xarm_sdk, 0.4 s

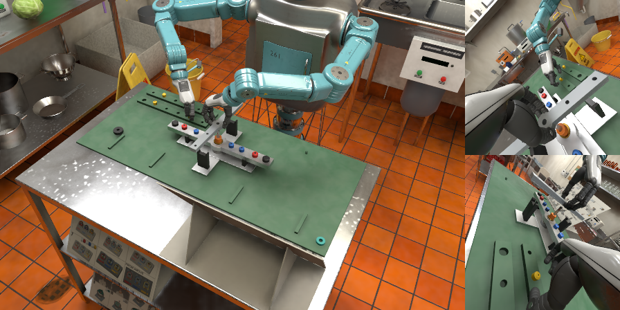R 449 -242 35, 0 0 -100, 70 71 0, 35, tips 15 13 111, 16 81 112, 6 43 74. L 545 -56 142, 1 0 -100, 0 100 0, 28, tips 15 -23 124, 21 -65 125, 5 -67 126. Base. Camera 1410 473 978, -63 -34 -70, -49 87 1
right.set_servo_cartesian([448.7, -242.1, 34.6, -179.9, -0.1, 135.2])
right.set_gripper_position(306)
right.move_thumb(15.2, 12.6, 111.2)
right.move_index(15.7, 80.9, 111.6)
right.move_middle(6.2, 43.4, 74.2)
left.set_servo_cartesian([545.2, -56.2, 141.7, -179.8, 0.4, 179.8])
left.set_gripper_position(246)
left.move_thumb(15.2, -23.4, 124.4)
left.move_index(21.1, -65.5, 125.4)
left.move_middle(5.0, -67.1, 125.6)
base.move(0.0, 0.0, 0.0)

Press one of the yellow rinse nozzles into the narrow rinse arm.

right.set_servo_cartesian([448.7, -242.0, 34.7, -179.9, -0.1, 135.3])
right.move_thumb(15.1, 12.6, 111.2)
right.move_index(15.8, 81.1, 112.0)
right.move_middle(6.2, 43.6, 74.0)
left.set_servo_cartesian([541.8, -56.6, 137.9, -179.7, 1.1, 182.8])
left.set_gripper_position(112)
left.move_thumb(17.8, -49.6, 116.4)
left.move_index(20.1, -48.5, 119.4)
left.move_middle(5.3, -57.2, 122.3)
base.move(0.0, 0.1, 0.0)
